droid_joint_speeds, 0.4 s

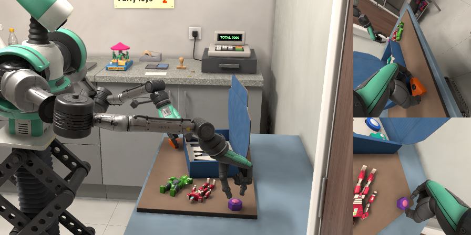R joints 86 46 -91 65 82 -44 -15, 671 -312 65, 9 -23 -97, 85 52 -5, 15, tips 15 26 124, 15 69 125, 7 44 74, -10 40 66, -22 40 59. L joints 22 34 -24 116 47 -76 -48, 474 133 39, 35 17 -92, -24 97 9, 31, tips 15 -14 124, 16 -76 125, 6 -44 64, -9 -41 57, -21 -40 52. Torso joints 275. Camera 561 -1397 654, -5 95 -32, 100 5 0

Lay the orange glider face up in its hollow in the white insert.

[-0.01, 0.00, 0.00, -0.01, 0.01, 0.01, -0.01, 0.62, 0.000, -0.036, 0.000, 0.000, 0.034, 0.001, 0.000, 0.000, 0.000, 0.000, 0.000, 0.000, 0.000, 0.000, 0.000, 0.24, -0.11, 0.01, 0.11, -0.09, -0.32, 0.31, 0.84, 0.000, 0.000, 0.000, 0.000, 0.000, 0.000, 0.000, -0.003, -0.002, -0.002, -0.002, -0.002, 0.000, 0.000, 0.000, 0.003]
